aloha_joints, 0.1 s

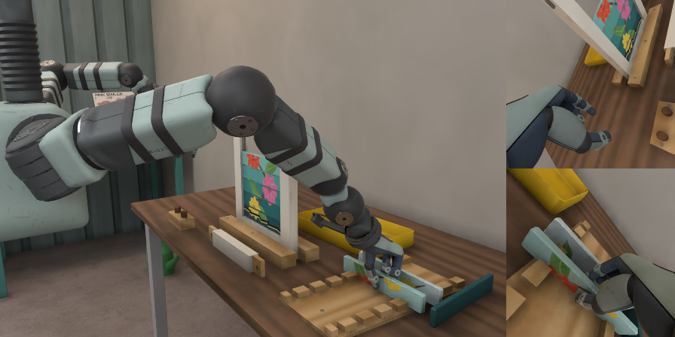R joints 117 42 27 86 20 6 -41, 607 -344 25, 3 1 -100, 100 -6 3, 6, tips 11 29 105, 20 47 106, 5 48 105, -9 36 47. L joints 160 65 31 117 49 -14 -68, 463 293 198, -1 0 -100, -87 50 1, 18, tips 13 -18 104, 13 -61 105, 5 -36 62, -8 -34 55. Torso joints 596. Base. Camera 21 -910 422, 47 86 -21, 87 -49 -3
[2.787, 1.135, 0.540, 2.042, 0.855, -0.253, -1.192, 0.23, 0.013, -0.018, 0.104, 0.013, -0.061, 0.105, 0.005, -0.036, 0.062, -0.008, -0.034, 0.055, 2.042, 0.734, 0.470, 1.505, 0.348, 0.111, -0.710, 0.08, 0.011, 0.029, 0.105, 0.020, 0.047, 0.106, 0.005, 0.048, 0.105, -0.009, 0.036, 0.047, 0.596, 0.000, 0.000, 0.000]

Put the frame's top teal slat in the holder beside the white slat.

[2.787, 1.135, 0.539, 2.042, 0.855, -0.253, -1.192, 0.23, 0.013, -0.017, 0.104, 0.013, -0.060, 0.106, 0.005, -0.036, 0.061, -0.008, -0.034, 0.055, 2.046, 0.734, 0.469, 1.508, 0.351, 0.110, -0.709, 0.09, 0.011, 0.028, 0.104, 0.020, 0.048, 0.106, 0.005, 0.049, 0.104, -0.009, 0.035, 0.048, 0.596, 0.000, 0.000, 0.000]
